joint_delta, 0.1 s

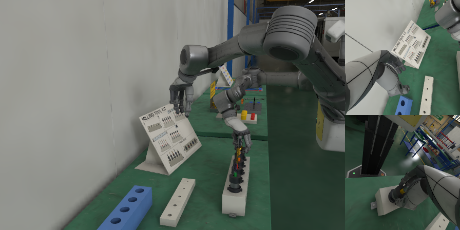R joints 79 44 -76 119 117 -64 -59, 434 -12 128, 0 -1 -100, -79 62 -1, 37, tips 14 24 134, 26 78 135, 7 76 134, -11 44 69. L joints 127 82 -118 118 113 -39 7, 609 257 353, 0 0 -100, -73 68 0, 45, tips 14 -20 134, 26 -81 136, 7 -81 135, -11 -43 71. Torso joints 766. Base. Camera 240 1289 627, 36 -90 -25, -93 -37 -2

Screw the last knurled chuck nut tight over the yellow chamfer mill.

R513437513436553355295499t500502500i500501500m500501500r500500501 L499500501497503498497501t500500500i500499500m500500501r500500500 T499 B500500500
